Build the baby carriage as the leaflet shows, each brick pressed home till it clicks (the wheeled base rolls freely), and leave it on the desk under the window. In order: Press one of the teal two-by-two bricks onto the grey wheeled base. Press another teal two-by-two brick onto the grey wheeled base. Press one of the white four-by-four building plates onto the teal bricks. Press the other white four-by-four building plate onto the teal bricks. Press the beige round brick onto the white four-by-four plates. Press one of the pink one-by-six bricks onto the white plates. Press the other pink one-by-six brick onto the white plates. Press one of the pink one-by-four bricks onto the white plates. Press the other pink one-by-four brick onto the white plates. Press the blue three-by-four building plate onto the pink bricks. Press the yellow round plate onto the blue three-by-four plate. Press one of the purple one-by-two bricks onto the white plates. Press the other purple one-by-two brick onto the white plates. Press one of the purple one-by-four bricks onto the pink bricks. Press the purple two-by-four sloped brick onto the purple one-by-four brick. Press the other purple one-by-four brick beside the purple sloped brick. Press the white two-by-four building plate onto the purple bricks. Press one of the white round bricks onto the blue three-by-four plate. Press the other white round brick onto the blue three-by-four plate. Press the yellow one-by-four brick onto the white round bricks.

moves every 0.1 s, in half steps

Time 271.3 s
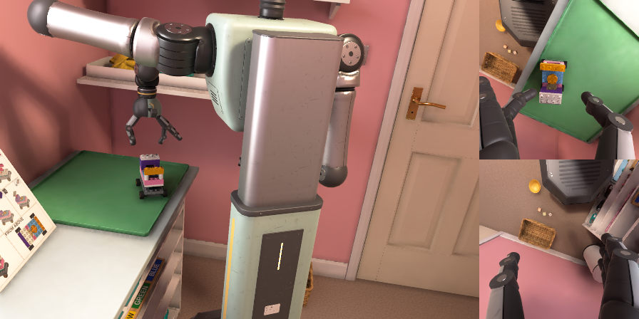C523 R533657610500600501406500467126t500425645i523574647m500574647r477574647e582629539 L434628569501600497406500465072t500546645i523397629m500456646r477397629e380533530

hold
hold
hold
hold
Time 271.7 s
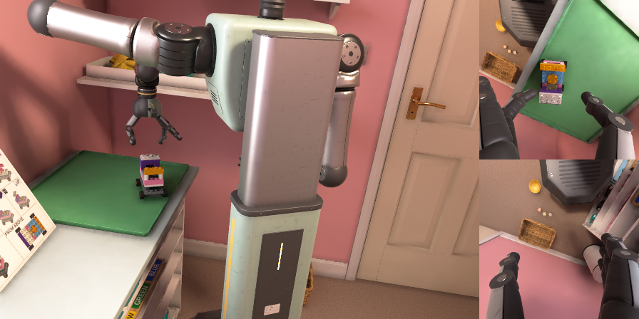C523 R533657610500600501406500467126t500425645i523574647m500574647r477574647e582629539 L434628569501600497406500465072t500546645i523397629m500456646r477397629e380533530

done
